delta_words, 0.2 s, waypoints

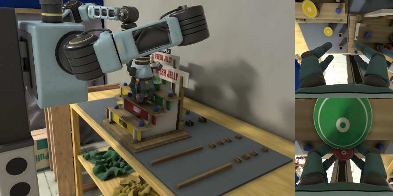R -12 323 990, 1 100 1, 54 0 -84, 26, tips 19 -21 130, 19 22 131, -19 20 131, -19 -21 131. L -78 237 1158, 0 100 -1, 54 -1 -84, 54, tips 18 35 131, 19 -36 131, -19 -36 131, -19 36 131. Base. Camera 477, 1 31 95, 100 -3 0

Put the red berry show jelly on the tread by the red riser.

R down 1 close 15t500501500i500497499m500498499r500502499 L left 1 down 7 away 2 open 3t500503500i500498500m500498500r500502500 B500500500
